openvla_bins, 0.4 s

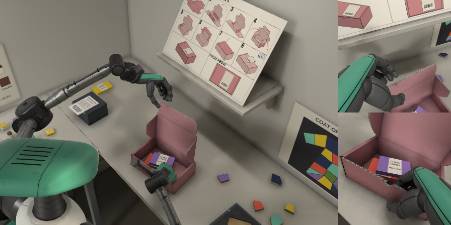R -49 256 1414, -29 51 81, 56 -60 58, 13, tips 15 33 124, 21 61 125, 4 61 125, -12 61 121, -28 63 109. L -22 -41 1338, 34 87 36, -74 49 -46, 36, tips 16 -22 124, 21 -73 125, 5 -72 125, -13 -72 122, -28 -75 110. Base. Camera 1972, 0 -74 -68

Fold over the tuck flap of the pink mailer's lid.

128 128 128 128 128 128 35 128 128 128 128 128 128 128 128 128 128 128 128 128 128 128 139 119 134 118 115 116 97 128 128 128 128 128 128 128 128 128 128 128 128 128 128 128 128 128 128
